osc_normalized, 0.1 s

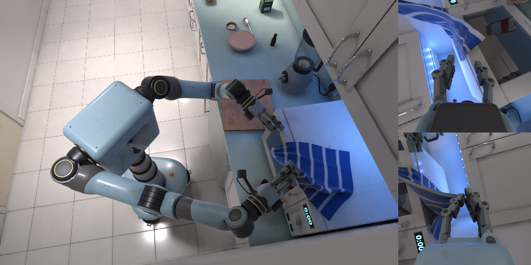R 677 181 458, 21 98 6, 18 -9 98, 2. L 577 354 314, 95 -12 -30, -26 28 -92, 45. Camera 592 -163 1147, -28 36 -89, 81 59 -2

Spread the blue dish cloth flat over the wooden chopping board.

[0.000, 0.000, 0.000, 0.000, 0.000, 0.000, 0.97, 0.009, -0.016, -0.001, -0.081, 0.090, 0.112, -0.12]
